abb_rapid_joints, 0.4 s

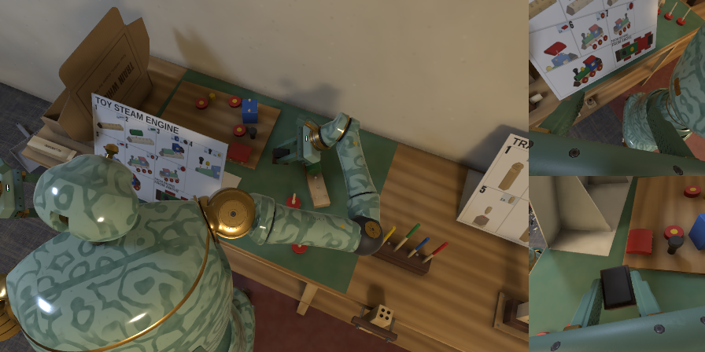R joints -49 53 64 109 -89 100 -111, 296 -463 119, 34 68 -65, 90 -44 1, 37. L joints 77 69 -56 134 -86 76 -56, 369 143 218, -5 -71 -70, -100 7 0, 84. Torso joints 242. Base. Camera -233 -185 1131, 42 -18 -89, -40 -91 -1
T_ROB_R: MoveAbsJ [-49.0,52.6,63.8,109.4,-89.2,100.1,-111.4], vmax, fine, tool0;
T_ROB_R: g_MoveTo 36.9;
T_ROB_L: MoveAbsJ [77.4,69.5,-56.5,134.0,-85.9,76.2,-56.3], vmax, fine, tool0;
T_ROB_L: g_MoveTo 84.0;
Set_torso [241.5];
Set_base [0.0,0.0,0.0];

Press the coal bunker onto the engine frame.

T_ROB_R: MoveAbsJ [-52.9,47.6,69.0,100.5,-104.5,121.9,-139.4], vmax, fine, tool0;
T_ROB_R: g_MoveTo 27.0;
T_ROB_L: MoveAbsJ [77.4,69.4,-56.6,134.0,-86.1,76.2,-56.3], vmax, fine, tool0;
